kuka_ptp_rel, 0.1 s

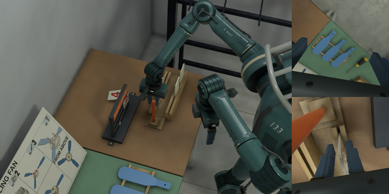R joints -58 126 27 100 -75 53 -30, 439 -375 893, 0 -1 -100, 86 -51 1, 20. L joints 135 16 -94 91 -47 98 -104, 352 13 1251, 0 0 -100, 0 100 0, 110. Torso joints 417. Base. Camera 698 840 2571, -11 -59 -80, -98 20 -1

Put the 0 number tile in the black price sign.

R: GRIP(1.2)
